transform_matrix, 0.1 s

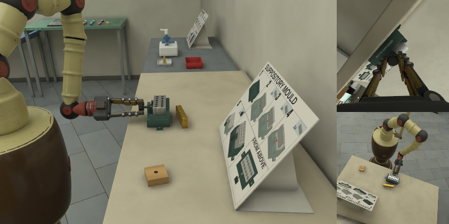R 494 124 933, 95 -32 0, 23 68 69, 31. Base. Camera 280 -896 1426, 28 85 -45, 94 -33 -2
matrix: 0.225 0.232 0.946 0.494 0.656 0.681 -0.323 0.124 -0.720 0.694 0.001 0.933; gripper: 0.031
base: 0.000 0.000 0.000

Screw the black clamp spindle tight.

matrix: 0.306 0.106 0.946 0.493 0.896 0.305 -0.323 0.122 -0.323 0.946 -0.002 0.933; gripper: 0.020
